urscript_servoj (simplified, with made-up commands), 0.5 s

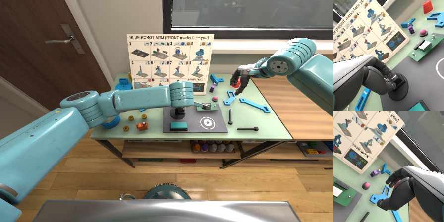R joints 68 58 -48 111 50 -83 48, 565 -313 929, 0 0 -100, 99 -10 0, 49, tips 16 14 124, 21 79 126, 4 79 126. L joints 79 4 -81 98 30 -96 84, 504 -61 854, 1 -2 -100, -100 1 -1, 14, tips 15 -31 124, 22 -59 125, 5 -60 125. Torso joints 229. Base. Camera 174 1 1274, 59 0 -80, 1 -100 0
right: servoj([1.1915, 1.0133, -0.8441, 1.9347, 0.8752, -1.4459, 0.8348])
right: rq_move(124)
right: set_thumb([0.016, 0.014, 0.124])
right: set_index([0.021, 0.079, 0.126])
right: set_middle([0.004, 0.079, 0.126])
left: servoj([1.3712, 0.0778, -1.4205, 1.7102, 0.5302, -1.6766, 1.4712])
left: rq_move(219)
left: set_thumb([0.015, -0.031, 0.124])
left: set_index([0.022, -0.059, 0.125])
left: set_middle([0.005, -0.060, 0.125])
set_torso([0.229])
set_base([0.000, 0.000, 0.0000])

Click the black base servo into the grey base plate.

right: servoj([1.1907, 1.0148, -0.8437, 1.9360, 0.8754, -1.4452, 0.8352])
right: rq_move(123)
right: set_thumb([0.016, 0.015, 0.124])
left: servoj([1.3764, 0.0748, -1.4139, 1.7133, 0.5361, -1.6847, 1.4660])
left: rq_move(251)
set_base([0.000, 0.000, 0.0002])
